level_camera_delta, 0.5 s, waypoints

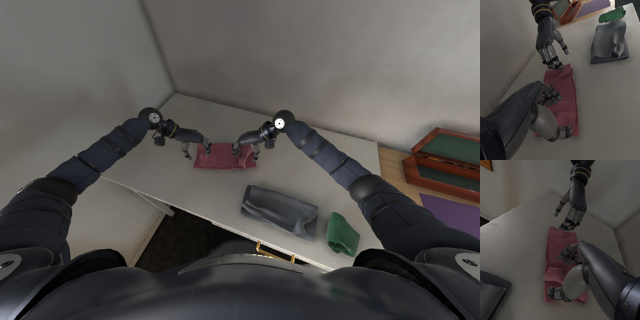R 22 554 376, -9 98 -18, -94 -2 35, 62, tips 15 8 124, 21 86 125, 4 85 125, -12 86 121, -28 88 110. L -174 555 385, 8 98 -18, -95 1 -32, 58, tips 15 -10 124, 21 -83 125, 4 -83 125, -13 -84 121, -28 -86 109. Base. Head 0 57. Camera 1437, 0 84 54, 100 0 0

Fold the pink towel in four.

R500522508519471510472t501512500i500487500m500488500r500485500l500487499 L500500500500500500501t500500500i500501501m500500500r500500500 B500500500
